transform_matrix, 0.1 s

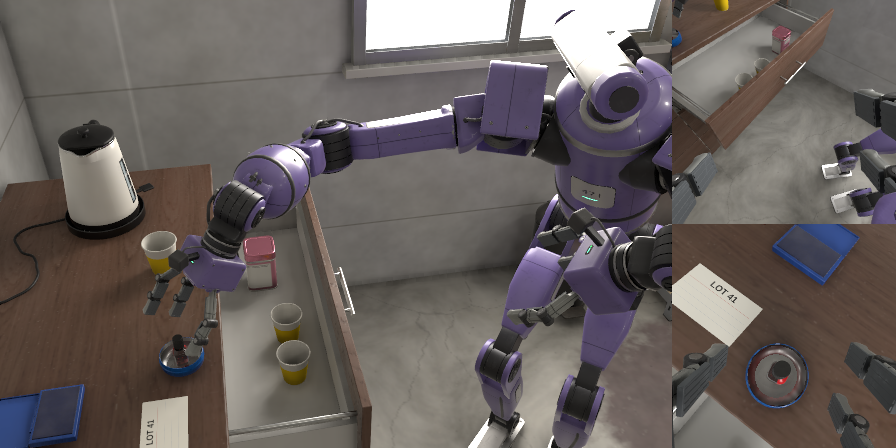R 782 -486 292, 53 -20 -82, -33 -94 2, 106. L 510 23 447, -20 -72 -66, -97 4 25, 128. Camera 1292 202 1102, -67 -46 -59, -56 83 -1
right matrix: 0.778 -0.333 0.532 0.782 -0.264 -0.943 -0.204 -0.486 0.570 0.019 -0.822 0.292; gripper: 0.106
left matrix: 0.150 -0.968 -0.201 0.510 -0.690 0.043 -0.722 0.023 0.708 0.247 -0.662 0.447; gripper: 0.128

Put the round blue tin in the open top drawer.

right matrix: 0.850 -0.310 0.425 0.783 -0.272 -0.951 -0.150 -0.485 0.450 0.012 -0.893 0.296
left matrix: 0.150 -0.968 -0.201 0.510 -0.689 0.044 -0.723 0.023 0.709 0.247 -0.661 0.447
